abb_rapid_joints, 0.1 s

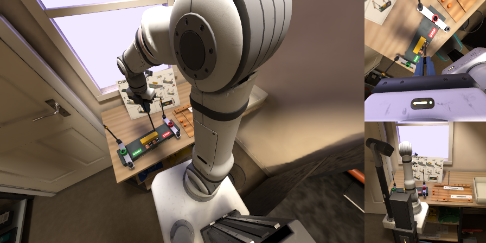R joints -19 3 120 0 58 58, 427 125 331, -1 -1 -100, -62 -78 1, 6. Torso joints 554. Base. Head -23 54. Camera -9 122 776, 54 -23 -81, -39 -92 0
MoveAbsJ [-18.9,3.1,119.6,-0.3,58.1,57.7], vmax, fine, tool0;
g_MoveTo 6.4;
Set_torso [554.4];
Set_base [0.0,0.0,0.0];
Set_head [-22.9,53.8];

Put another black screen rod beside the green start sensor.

MoveAbsJ [-27.0,1.8,121.0,0.3,57.7,65.0], vmax, fine, tool0;
g_MoveTo 0.4;
Set_base [0.2,0.0,0.0];
